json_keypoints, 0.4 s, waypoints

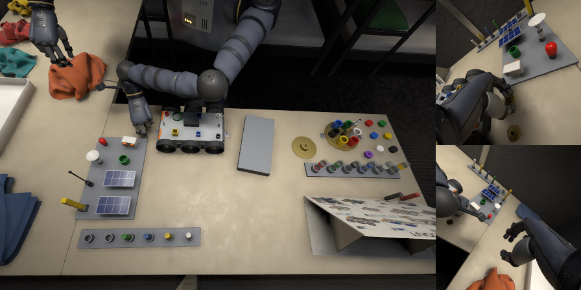R 481 -291 243, 0 1 -100, 91 42 0, 25, tips 15 27 124, 24 67 125, 6 67 125, -10 40 66, -21 39 59. L 507 -60 16, 0 0 -100, -75 -66 0, 20, tips 15 -31 124, 23 -66 125, 6 -65 125, -10 -40 63, -21 -39 57. Base. Camera 806 360 744, -44 -14 -89, -41 91 6
{"right": {"points": [482.1, -291.5, 362.7, 461.0, -300.5, 242.8, 502.0, -281.4, 242.7], "thumb": [14.8, 27.0, 123.9], "index": [23.7, 67.3, 125.0], "middle": [6.3, 67.2, 125.1], "ring": [-9.7, 39.8, 66.0], "little": [-21.4, 38.8, 59.4]}, "left": {"points": [507.0, -60.5, 136.1, 491.8, -73.6, 16.1, 522.1, -47.2, 16.1], "thumb": [15.2, -30.6, 124.3], "index": [23.3, -66.4, 125.3], "middle": [6.3, -65.3, 125.3], "ring": [-10.0, -39.8, 63.4], "little": [-21.1, -39.3, 57.0]}, "base": [0.0, 0.0, 0.000]}

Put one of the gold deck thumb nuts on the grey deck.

{"right": {"points": [481.6, -291.1, 362.9, 460.7, -300.3, 243.0, 501.4, -281.2, 242.9], "thumb": [14.9, 27.3, 123.9], "index": [23.7, 66.0, 124.9], "middle": [6.2, 67.3, 125.1], "ring": [-9.7, 39.9, 66.1], "little": [-21.0, 39.2, 59.5]}, "left": {"points": [506.6, -61.1, 140.0, 497.5, -68.7, 19.9, 516.8, -52.3, 20.1], "thumb": [16.1, -37.4, 122.4], "index": [23.3, -62.1, 124.4], "middle": [6.3, -60.1, 123.2], "ring": [-9.9, -39.7, 58.9], "little": [-21.1, -40.3, 54.0]}}
